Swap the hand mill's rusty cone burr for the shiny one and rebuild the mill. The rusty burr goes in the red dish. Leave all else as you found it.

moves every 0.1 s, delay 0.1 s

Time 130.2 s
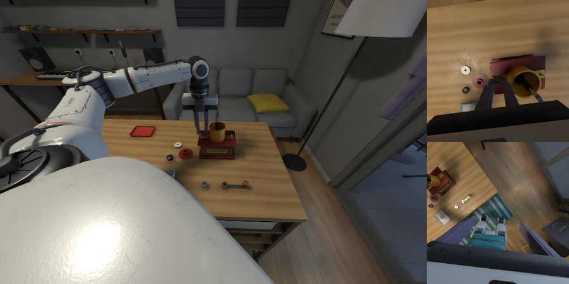C542 R563522274500600500569500428128e573470201 L488600375500600500597500523024e422536339 E547542

L500499500500441500500
L500499500500441500500
L500499500500441500500
Re500501500 L501499500500445500510e500497500
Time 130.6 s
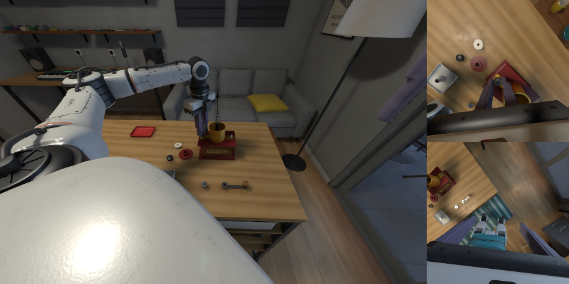C542 R563522274500600500569500427128e573470201 L488600375500600500543500590024e422537339 E547542

L501499500500465500506
hold
hold
L499500500500504500500
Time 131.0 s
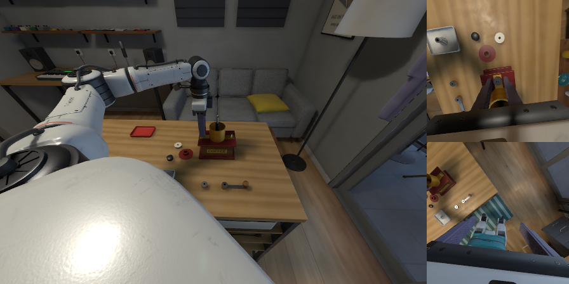C542 R563522274500600500569500427128e573470201 L488599376500600500502500600031e422536339 E547542

L499500500500525500500
L500500500500547500500
L500501499500557500500
L500501500500559500500
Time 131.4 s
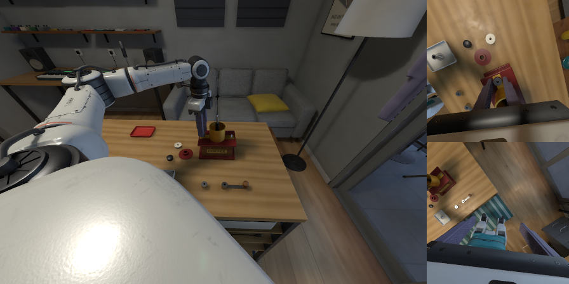C542 R563522274500600500569500427128e573470201 L488599376500600500547500588030e422536339 E547542

L500500500500559500500
Re500501500 L500500500500559501500e501497500
L500500500500560501500
L500499500500560500500
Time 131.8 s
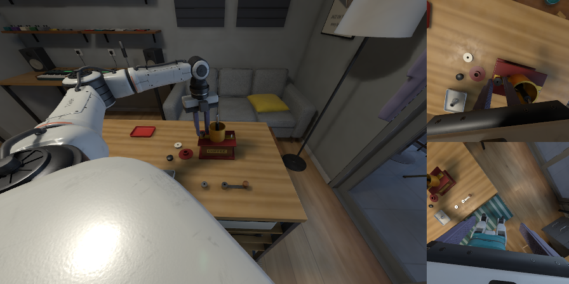C542 R563521274500600500569500427128e573470201 L488599376500600500598500518030e422536339 E547542

L499500500500559500500
L499500500500559500500
L500500500500559500500
L501500500500559500500e502498500
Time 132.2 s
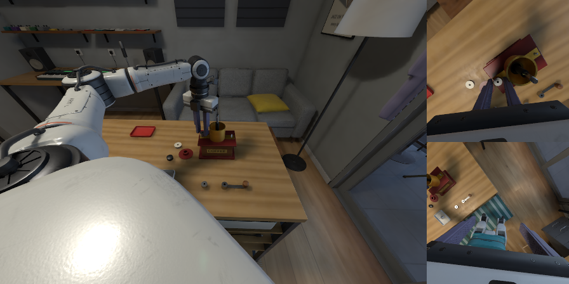C542 R563521274500600500569500427128e573470201 L488599375500600500575500434030e422537339 E547542

L500500500500559501500
L500500500500559500500
L500500500500559500500
L500500501500559500500
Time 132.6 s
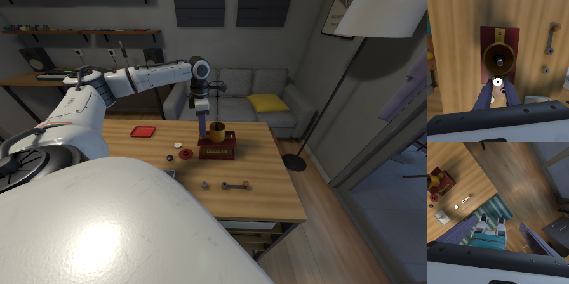C542 R563522274500600500569500427128e573470201 L488599375500600500496500400030e422537339 E547542

L500500500500559500500
Re500501500 L500500500500559500500e499497499
L500500500500559500500
L500500500500559500500
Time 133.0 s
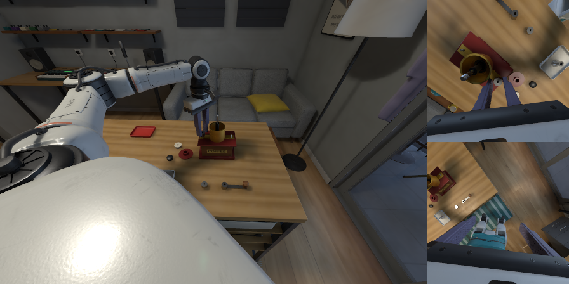C542 R563521274500600500569500427128e573470201 L488599376500600500419500441030e422536339 E547542

L500500500500560500500
L500500500500560499500
L500500500500559499500
L500500500500555500470
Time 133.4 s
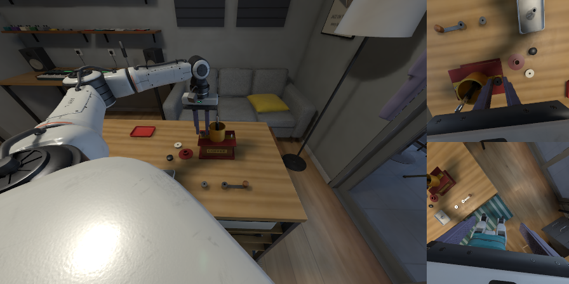C542 R563521274500600500569500427128e573470201 L488599376500600500404500527030e422537339 E547542

Re500501500 L500500500500534500500e500497500
L500500500500512500500
hold
L500500500
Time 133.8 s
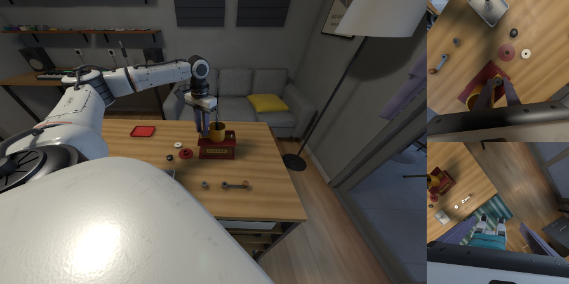C542 R563521274500600500569500427128e573470201 L488599376500600500423500564025e422536339 E547542

hold
hold
hold
L500500500500475500500
L500500500500450500500
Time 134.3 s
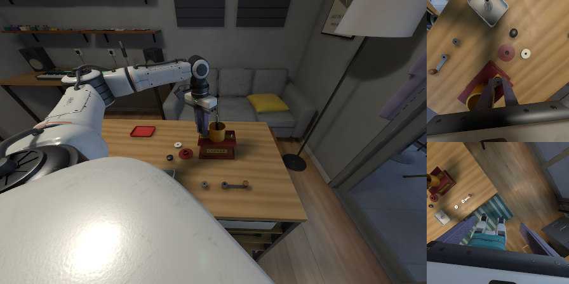C542 R563521274500600500569500427128e573470201 L488599376500600500420500560023e422536339 E547542

L500500500500442500500
L500500500500441500500
L500500500500441500500
Re500501500 L500500500500441500500e501497500
